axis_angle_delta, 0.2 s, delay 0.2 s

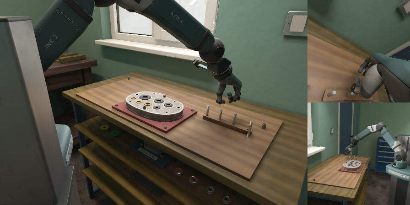R 167 -651 76, 0 1 -100, 14 -99 -1, 9, tips 17 30 106, 18 64 108, 6 44 74. Base. Camera -421 -224 385, 88 -22 -41, -24 -97 1

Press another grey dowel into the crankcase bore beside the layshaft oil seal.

position: -6.5 -6.8 -1.4; rotation: -0.08 0.07 -0.99 5.8; gripper: 0.9; thumb: 0.0 0.0 0.0; index: 0.0 -0.1 0.0; middle: 0.0 0.0 0.0
base: 0.0 0.0 0.0
